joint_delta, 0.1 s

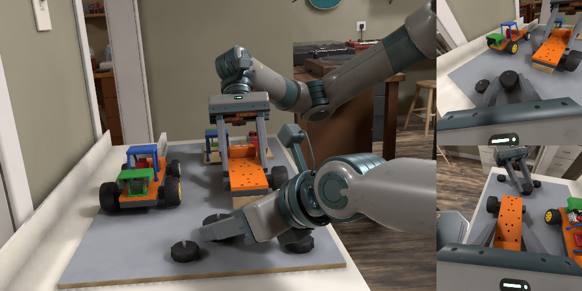R joints 41 41 -29 104 -92 83 -38, 615 -177 53, 13 69 -71, 98 -19 0, 66. L joints 70 39 -88 101 -118 22 11, 703 4 28, 45 -75 -48, -86 -52 0, 52. Torso joints 614. Camera 813 598 343, -18 -94 -29, -98 21 -7

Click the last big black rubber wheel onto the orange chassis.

R500500499501498501501490 L561497461507552508453490 T501
